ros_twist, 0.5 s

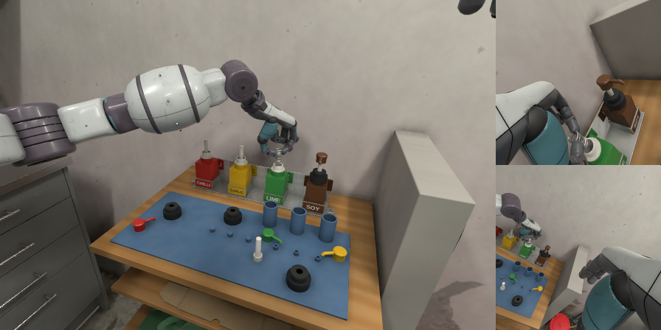R 521 -329 509, 0 0 -100, 100 0 0, 119, tips 21 -14 152, 30 130 154, 6 130 155. L 937 -30 154, 5 -3 -100, -86 51 -5, 6, tips 24 -38 133, 27 -73 136, 9 -56 79. Camera 255 -270 472, 80 40 -44, 46 -89 2

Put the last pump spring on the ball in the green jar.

right_twist: {linear: {x: 0.000, y: 0.000, z: 0.000}, angular: {x: 0.00, y: 0.00, z: 0.00}}
right_gripper: {position: 0.119}
right_thumb: {thumb_x: 0.000, thumb_y: 0.000, thumb_z: 0.000}
right_index: {index_x: 0.000, index_y: 0.000, index_z: 0.000}
right_middle: {middle_x: 0.000, middle_y: 0.000, middle_z: 0.000}
left_twist: {linear: {x: 0.001, y: -0.001, z: -0.006}, angular: {x: 0.00, y: 0.02, z: 0.00}}
left_gripper: {position: 0.000}
left_thumb: {thumb_x: 0.000, thumb_y: 0.000, thumb_z: 0.000}
left_index: {index_x: 0.000, index_y: 0.000, index_z: 0.000}
left_middle: {middle_x: 0.000, middle_y: 0.000, middle_z: 0.000}
